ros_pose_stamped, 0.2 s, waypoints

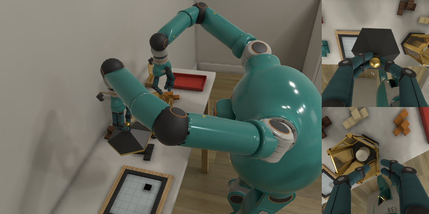R 414 -166 190, 0 0 -100, -63 -78 0, 24, tips 0 -21 146, 12 20 147, -12 20 147. L 502 132 262, 0 -1 -100, -19 -98 1, 14, tips 0 17 144, 12 -12 146, -12 -15 147. Base. Camera 191 852 984, 18 -74 -65, -98 -15 -10
right_pose: {position: {x: 0.4138, y: -0.1664, z: 0.1901}, orientation: {x: -0.943, y: 0.333, z: -0.001, w: 0.002}}
right_gripper: {position: 0.0241}
right_thumb: {thumb_x: 0.0000, thumb_y: -0.0212, thumb_z: 0.1455}
right_index: {index_x: 0.0115, index_y: 0.0200, index_z: 0.1466}
right_middle: {middle_x: -0.0115, middle_y: 0.0200, middle_z: 0.1466}
left_pose: {position: {x: 0.5015, y: 0.1317, z: 0.2622}, orientation: {x: 0.996, y: -0.093, z: 0.001, w: 0.004}}
left_gripper: {position: 0.0141}
left_thumb: {thumb_x: 0.0000, thumb_y: 0.0174, thumb_z: 0.1443}
left_index: {index_x: 0.0115, index_y: -0.0124, index_z: 0.1460}
left_middle: {middle_x: -0.0115, middle_y: -0.0153, middle_z: 0.1466}
base: {forward: 0.0000, left: 0.0000, turn_left: 0.000}

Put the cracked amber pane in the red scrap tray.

right_pose: {position: {x: 0.4106, y: -0.1703, z: 0.1661}, orientation: {x: -0.943, y: 0.333, z: 0.000, w: 0.002}}
right_gripper: {position: 0.0192}
right_thumb: {thumb_x: 0.0000, thumb_y: -0.0192, thumb_z: 0.1455}
right_index: {index_x: 0.0115, index_y: 0.0180, index_z: 0.1466}
right_middle: {middle_x: -0.0115, middle_y: 0.0180, middle_z: 0.1466}
left_pose: {position: {x: 0.5014, y: 0.1312, z: 0.2628}, orientation: {x: 0.996, y: -0.093, z: 0.001, w: 0.004}}
left_gripper: {position: 0.0000}
left_thumb: {thumb_x: 0.0000, thumb_y: -0.0111, thumb_z: 0.1292}
left_index: {index_x: 0.0115, index_y: 0.0098, index_z: 0.1352}
left_middle: {middle_x: -0.0115, middle_y: 0.0103, middle_z: 0.1342}
base: {forward: -0.0001, left: 0.0001, turn_left: 0.000}
